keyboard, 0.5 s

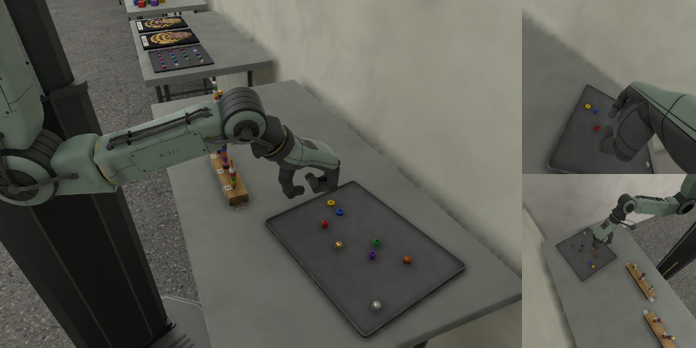R 87 481 559, 7 100 4, 94 -8 35, 9, tips 22 36 129, 24 76 131, 8 52 89, -13 49 79. Base. Camera 594, -2 61 79, 100 3 0

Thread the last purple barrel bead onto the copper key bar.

> d87 f41 s67 k1 j3
